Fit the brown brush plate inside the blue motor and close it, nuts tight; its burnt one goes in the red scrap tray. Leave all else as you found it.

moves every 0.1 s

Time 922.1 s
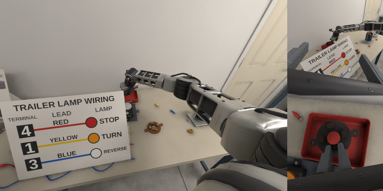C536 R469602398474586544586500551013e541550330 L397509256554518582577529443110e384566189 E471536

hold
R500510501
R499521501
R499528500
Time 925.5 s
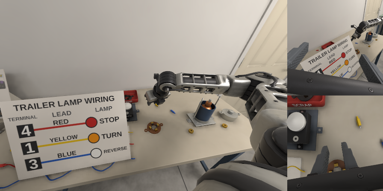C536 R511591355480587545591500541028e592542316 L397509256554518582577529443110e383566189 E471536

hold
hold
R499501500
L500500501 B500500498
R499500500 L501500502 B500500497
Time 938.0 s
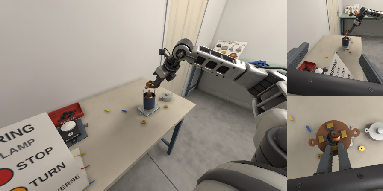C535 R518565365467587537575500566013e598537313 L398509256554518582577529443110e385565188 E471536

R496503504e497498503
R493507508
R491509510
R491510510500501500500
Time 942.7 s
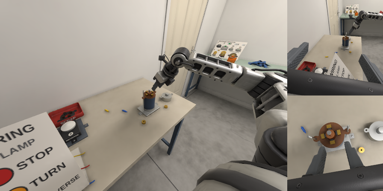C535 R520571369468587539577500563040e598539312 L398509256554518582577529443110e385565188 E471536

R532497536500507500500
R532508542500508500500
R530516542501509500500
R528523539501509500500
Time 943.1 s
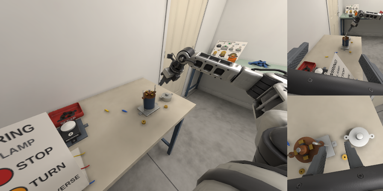C535 R533575386473586542585500553040e598539312 L398509256554518582577529443110e385565188 E471536

R527531535501508500500e496503504
R524536532501508500500
R520538529501508500500
R518541524501507500500
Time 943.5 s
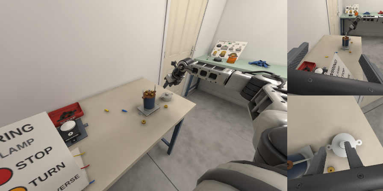C536 R542591399478586546590500543040e595543314 L398510255554518582577529443110e385566187 E471536

R513538517501505500500
R506531508
R501519502500501500500
R500508500
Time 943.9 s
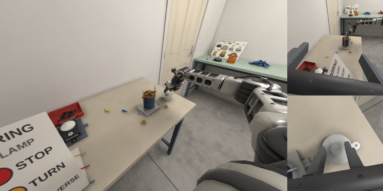C536 R545603403479586547592500540040e592547315 L398510255554518582577529443110e385566187 E471536

hold
hold
R499506500
R499513500
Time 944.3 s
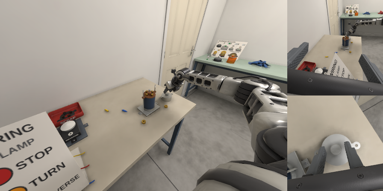C536 R544604403479586547592500540040e592547315 L398510255554518582577529443110e385566187 E471536

R500516499
R500514499
R500509500
hold
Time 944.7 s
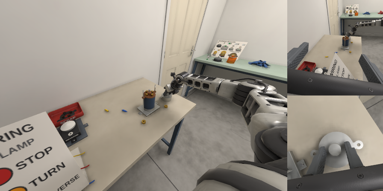C536 R544609403479586547592500540040e591549316 L398510255554518582577529443110e385566187 E471536

R500500500
hold
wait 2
R500500500500500500460
hold
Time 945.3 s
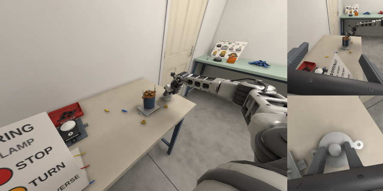C536 R544609403479586547592500540026e591549316 L398510255554518582577529443110e385566187 E471536

hold
hold
R500495500
R500485500
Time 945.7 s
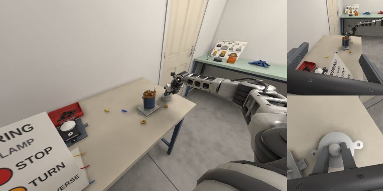C536 R544608402480586546592500540025e591549316 L398510255554518582577529443110e385566187 E471536

R499472500500499500500
R497462498500497500500
R496455497501496500500
R496451496501496500500
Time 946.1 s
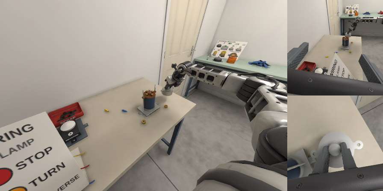C536 R543592402478586546590500544025e593545315 L398510255554518582577529443110e385566187 E471536

R495449496500495500500
R494449496499494500500
R492450495500494500500
R489452492500495500500
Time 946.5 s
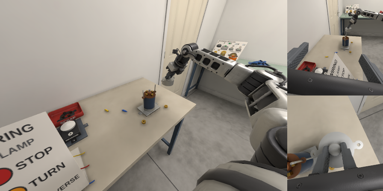C536 R540570399474586544586500551025e593540316 L398510255554518582577529443110e385566187 E471536

R481459486500494500500
R471470479500494500500
R464483473500494500500
R460493470500494501500e497498502
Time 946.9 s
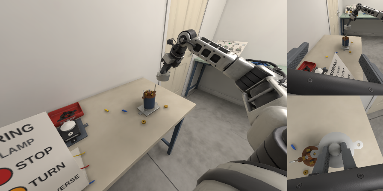C536 R528559390471586541581500558025e591537318 L398510255554518582577529443110e385566187 E471536

R459499469500494501500e496498503
R459502468500495500500e493499505
R463505471500495500500
R470512477499496500500
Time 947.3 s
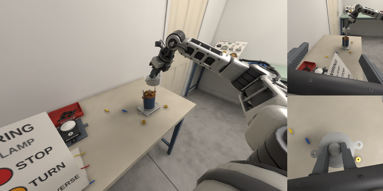C535 R512559377467586539577500564025e589535320 L398508256554518582577529443110e385565188 E471536

R481520485
R492525493500499500500
R498523499
R501517500
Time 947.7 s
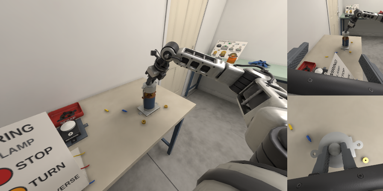C535 R509569375467586539576500565025e588538320 L398508256554518582577529443110e385565188 E471536

R501510500
hold
hold
hold
R500501500
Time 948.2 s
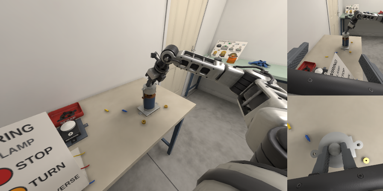C535 R509571375467586539576500565025e589539319 L398508256554518582577529443110e385565188 E471536

R500504500
R500506500
R500505500500499501500
R500503500
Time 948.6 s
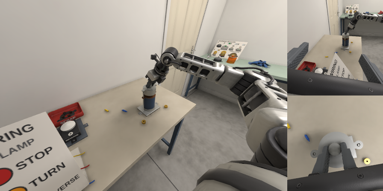C535 R509573375466586538575501566025e589540319 L398508256554518582577529443110e385565188 E471536

R500500500500500500500
R500499500
hold
hold
R500503500
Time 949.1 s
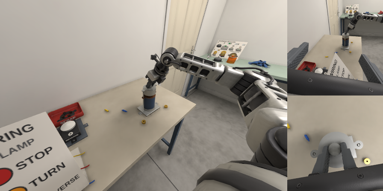C535 R509573375466586538576500566025e589540319 L398508256554518582577529443110e385565188 E471536

R500506500
R501507500
R501506500
R500506499
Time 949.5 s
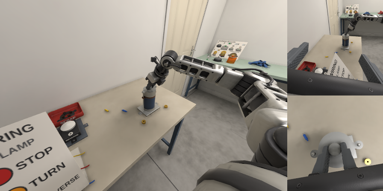C535 R509576375466586538576500565025e589541319 L398508256554518582577529443110e385565188 E471536

R500506499
R500503500
R500502500
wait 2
R500501500
R500501500500501500513
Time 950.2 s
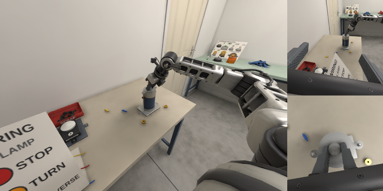C535 R509577375466586539576500565025e590541319 L398508256554518582577529443110e385565188 E471536

hold
R500500500500500500500
hold
R500498500
R500490500
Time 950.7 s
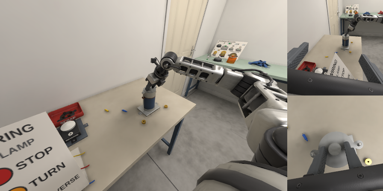C535 R509577375467586539576500565038e590541318 L398508256554518582577529443110e385565188 E471536

R503483501
R517483503497501497500
R533489505493503495500
R544495506491504493500
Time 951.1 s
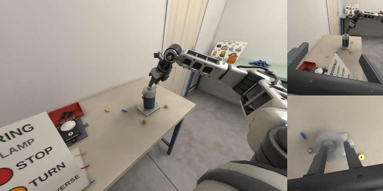C535 R516571376471589535577500564038e591539318 L398508256554518582577529443110e385565188 E471536

R548502506490504492500
R544516505489504492500
R537530503488505491500
R525542501488505491500
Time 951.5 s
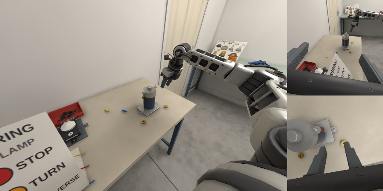C535 R535577378484596522581501558038e594538316 L398508256554518582577529443110e385565188 E471536

R514547500488505492500
R508549499489505493500e487510508
R506549498491504493500e487508508
R505547498492503494500e486512507
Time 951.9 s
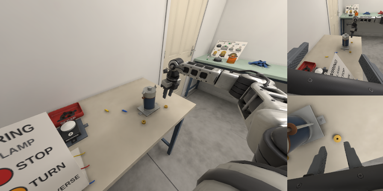C535 R539598377495600506585501553038e589543319 L398509256554518582577529443110e385565188 E471536

R504542499493503495500e486514506
R502533499
R501523500
R500512500
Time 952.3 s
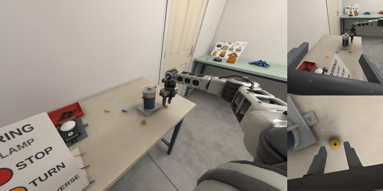C535 R540612377500600500586500550038e584547321 L398508256554518582577529443110e385565188 E471536

hold
hold
R500499500
hold
hold
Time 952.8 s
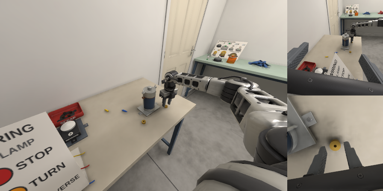C535 R540613377500600500586500550038e584548321 L398508256554518582577529443110e385565188 E471536

R500505500
R500509500
R500512500499500499500
R501510500
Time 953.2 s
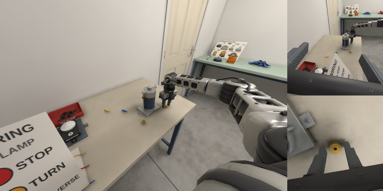C535 R540617377501600500586500550038e583549321 L398508256554518582577529443110e385565188 E471536

R501506500
hold
hold
hold
R500500500500500500462
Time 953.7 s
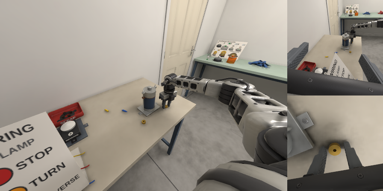C535 R541618377501600500586500550038e583549321 L398508256554518582577529443110e385565188 E471536

hold
hold
hold
R500494500
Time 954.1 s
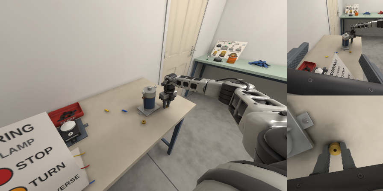C535 R541618377501600499586500550023e583549321 L398508256554518582577529443110e385565188 E471536

R500483500
R499469500500498501500
R499457500500493500500
R498452500500480500500
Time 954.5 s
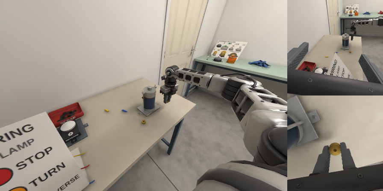C535 R540603377500600500582500557023e585545321 L398508256554518582577529443110e385565188 E471536

R497453499500464500500
R496458499499453500500
R496461499499450500500
R494463498500449500500
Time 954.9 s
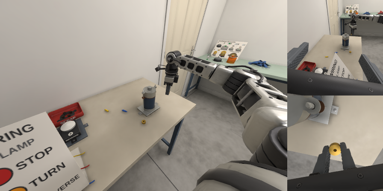C535 R539585377500600500528500596023e584540322 L398508256554518582577529443110e385565188 E471536

R492466498500448500500
R489470497500448500500
R485474496500448500500
R481479495500448500500
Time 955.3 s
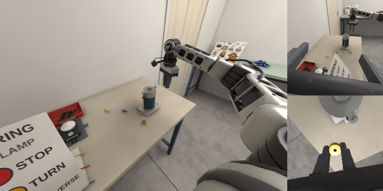C535 R533573375500600500453500588023e582536323 L398508256554518582577529443110e385565188 E471536

R477483494500448500500
R474488493500448500500e486493507
R470493492499448500500e484494507
R467497491499449500500e481497507
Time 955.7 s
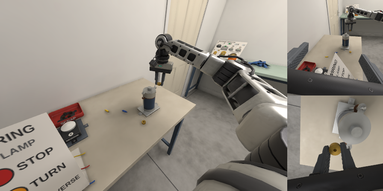C535 R521569372500600500405500531023e575534326 L398509256554518582577529443110e385566188 E471536

R465500490500449500500e480498507 Le499500500
R464501490500448500500
R464500490500449500500
R467502491500454501500
